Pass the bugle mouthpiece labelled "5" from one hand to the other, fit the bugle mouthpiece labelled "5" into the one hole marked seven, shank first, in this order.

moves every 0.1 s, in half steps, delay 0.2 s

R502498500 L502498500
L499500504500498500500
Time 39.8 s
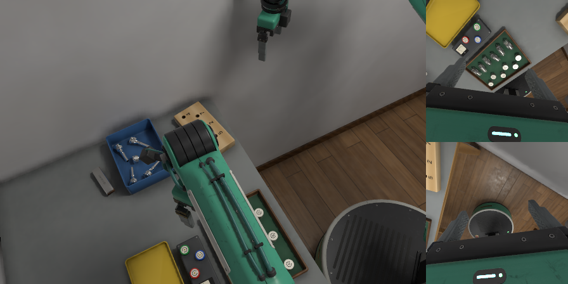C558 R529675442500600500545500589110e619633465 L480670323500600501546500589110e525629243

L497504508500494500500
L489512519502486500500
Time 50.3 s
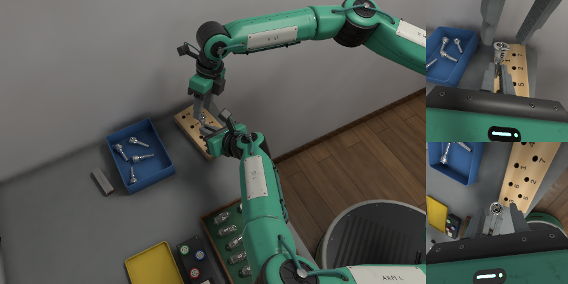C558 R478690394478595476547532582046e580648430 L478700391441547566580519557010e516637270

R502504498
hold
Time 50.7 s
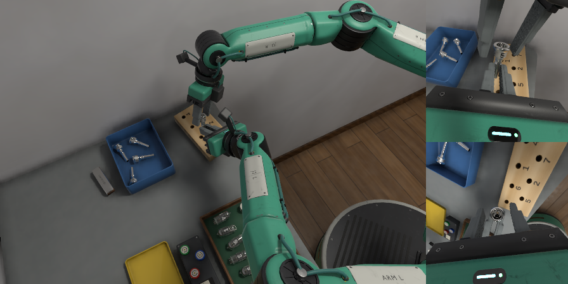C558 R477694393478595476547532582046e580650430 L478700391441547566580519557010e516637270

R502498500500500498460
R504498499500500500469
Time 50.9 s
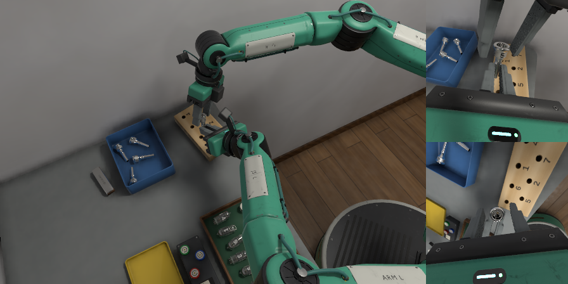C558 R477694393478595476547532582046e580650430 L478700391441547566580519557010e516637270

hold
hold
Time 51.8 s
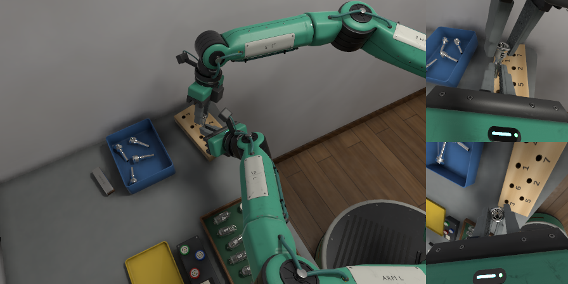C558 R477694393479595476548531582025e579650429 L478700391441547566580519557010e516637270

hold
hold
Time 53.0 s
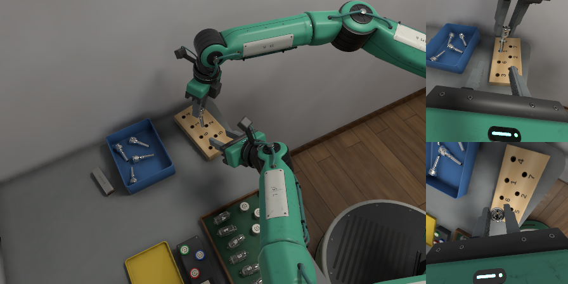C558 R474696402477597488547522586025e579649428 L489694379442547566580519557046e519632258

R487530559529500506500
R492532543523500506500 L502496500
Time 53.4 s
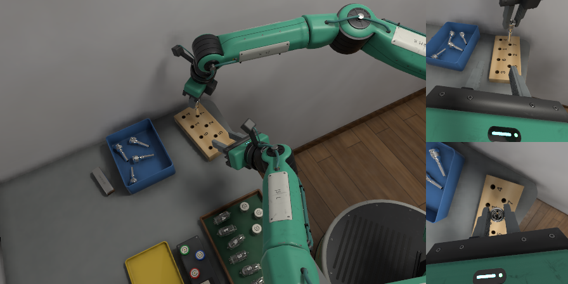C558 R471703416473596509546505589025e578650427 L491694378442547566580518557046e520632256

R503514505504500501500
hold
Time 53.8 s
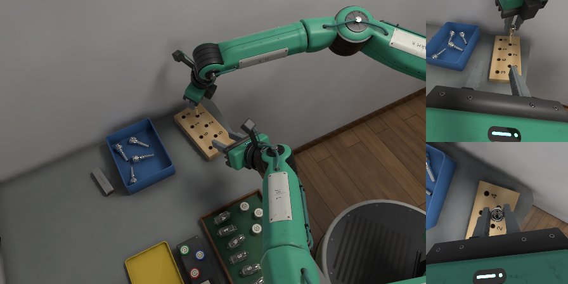C558 R470707418472595515546500589025e578652427 L491694377442547566580518557046e520632256

hold
R502500500
R502504498
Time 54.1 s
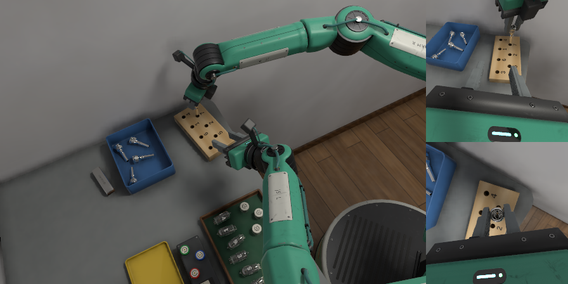C558 R470707418472595515546500589025e578652427 L491694377442547566580518557046e520632256

R504508499
R504508501
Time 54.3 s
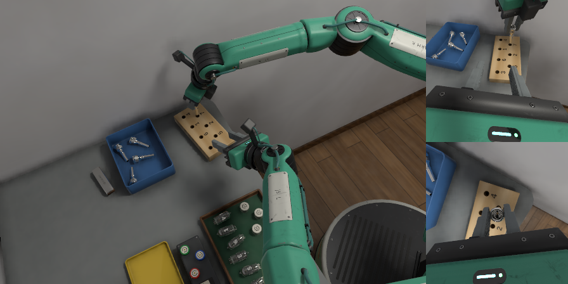C558 R470708418472595515546500589025e578652427 L491694377442547566580519557046e520632256

R504508503
R502508500
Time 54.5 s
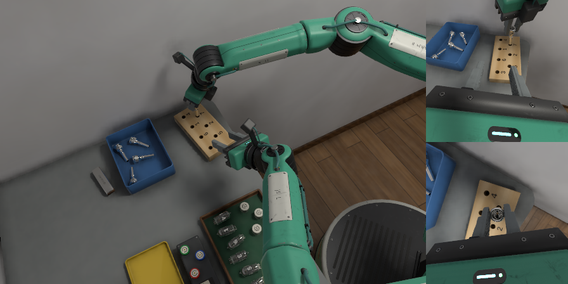C558 R470709418472595515546500589025e578653427 L491694377442547566580518557046e520632256

R504510501
R504510499
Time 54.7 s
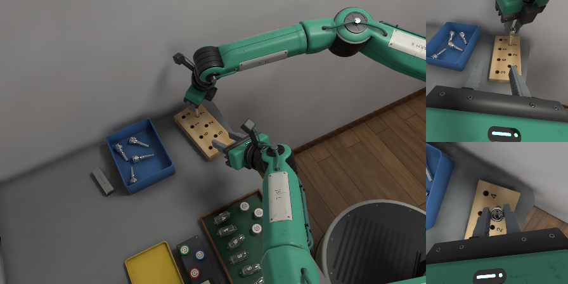C558 R470710418472595515546500589025e578653427 L491694377442547566580519557046e520632256

R504508501
R504508501
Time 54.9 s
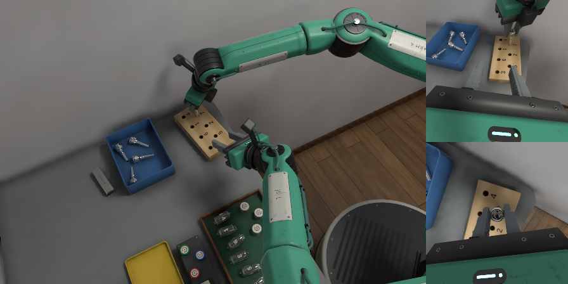C558 R470711418472595515546500589025e578654427 L491694377442547566580518557046e520632256

R504510501
R504510501
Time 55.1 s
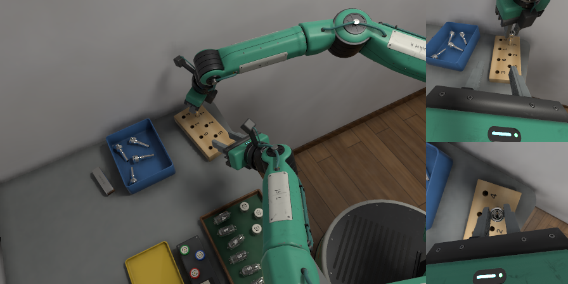C558 R470712418472595515546500589025e578654428 L491694377442547566580518557046e520632256

R502508500
R502508500
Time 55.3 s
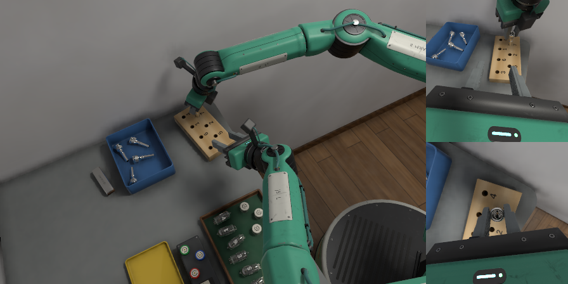C558 R470714418472595515546500589025e578655428 L491694377442547566580518557046e520632256

R504506501
hold
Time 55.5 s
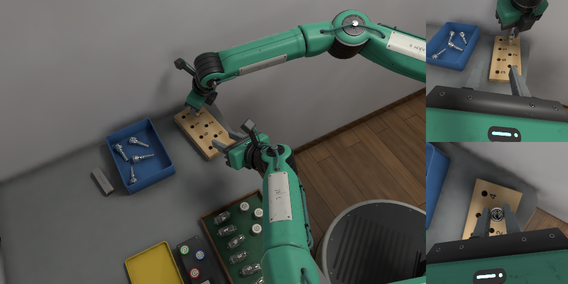C558 R470715418472595515546500589025e578655428 L491694377442547566580518557046e520632256

R504500501
hold
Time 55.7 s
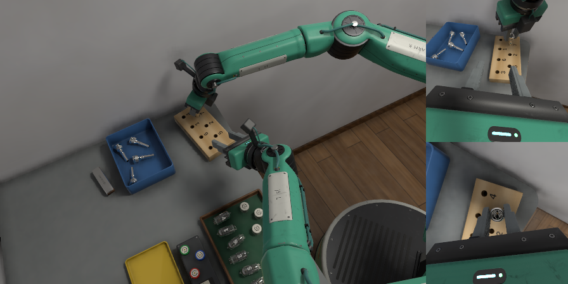C558 R470715418471595515546500589025e578656428 L491694377442547566580518557046e520632256

hold
R502500500500500500531
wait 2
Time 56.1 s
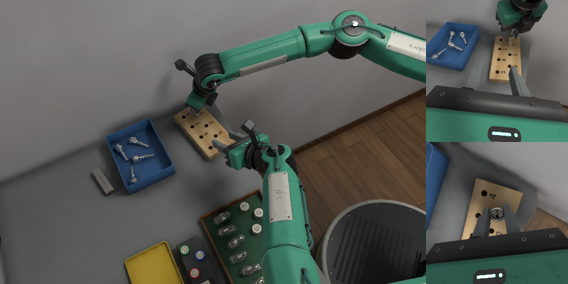C558 R470715418471595515546500589025e578656428 L491694377442547566580518557046e520632256

hold
R506490499
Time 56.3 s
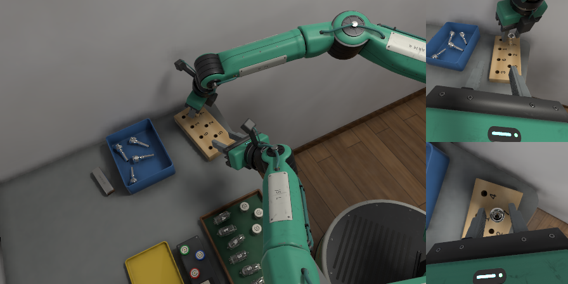C558 R470716418472595515546500589052e577656428 L491694377442547566580518557046e520632256

R506478499
R509456497
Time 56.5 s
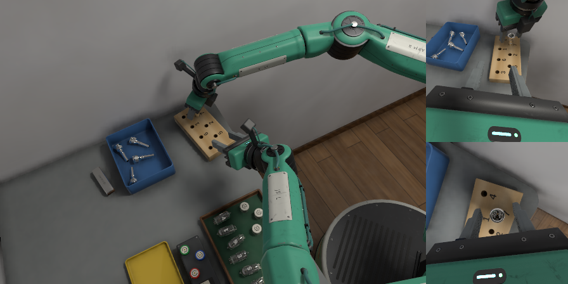C558 R470716418472595515546500589056e577656428 L491694377442547566580518557046e520632256

R513432496
R517416494
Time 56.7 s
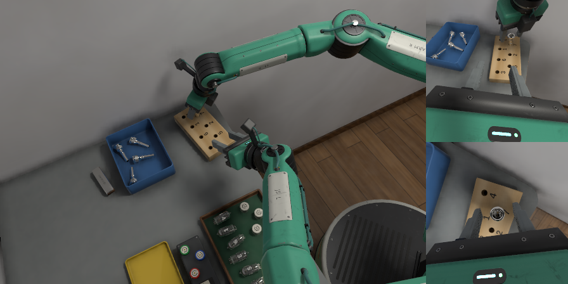C558 R470714418471595515546500589056e578655428 L491694377442547566580519557046e520632256

R517410494
R513424496
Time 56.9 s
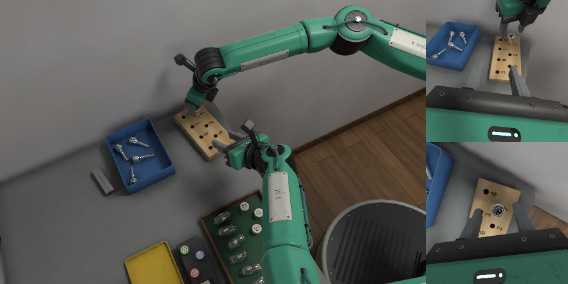C558 R471708418471595515546500589056e579652428 L491694377442547566580518557046e520632256

R510448498
R507470497
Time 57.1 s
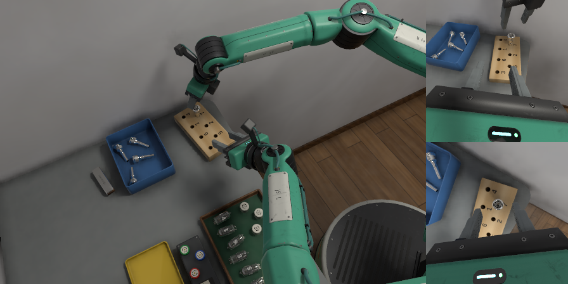C558 R473698417471595515546500589056e580647429 L491694377442547566580519557046e520632256

hold
R504496501
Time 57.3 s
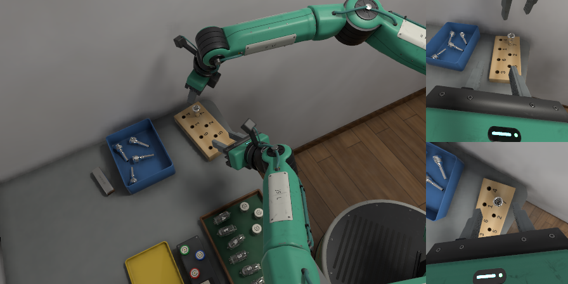C558 R473692416471595515546500589056e581644428 L491694377442547566580519557046e520632256

hold
hold
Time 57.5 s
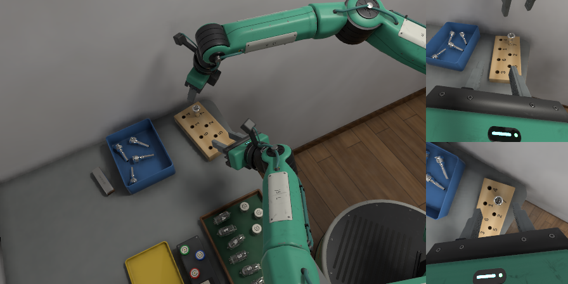C558 R473691416472595515546500589056e581643428 L491694377442547566580518557046e520632256

hold
hold
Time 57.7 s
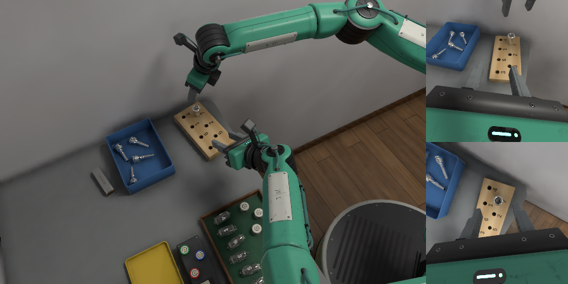C558 R474691416472595515546500589056e581643428 L491694377442547566580518557046e520632256

hold
hold
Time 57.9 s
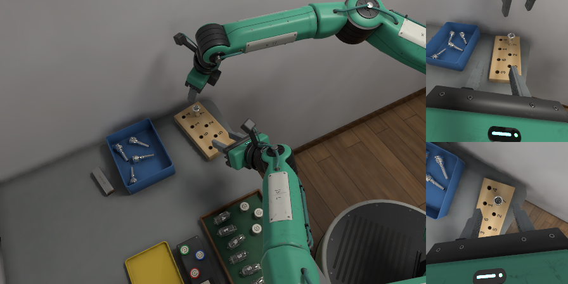C558 R474691416472595515546500589056e581643428 L491694377442547566580518557046e520632256

hold
hold
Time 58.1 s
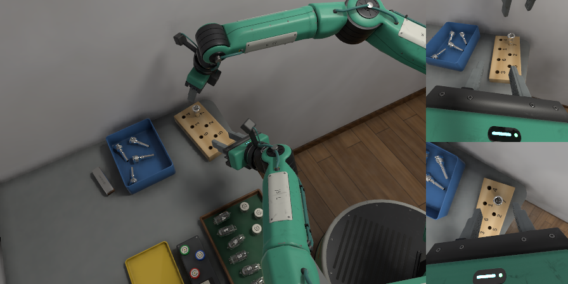C558 R474691416472595515546500589056e581643428 L491694377442547566580518557046e520632256

hold
hold
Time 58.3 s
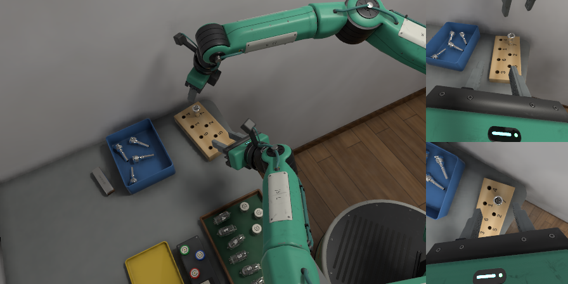C558 R474691416472595515546500589056e581643428 L491694377442547566580518557046e520632256

done
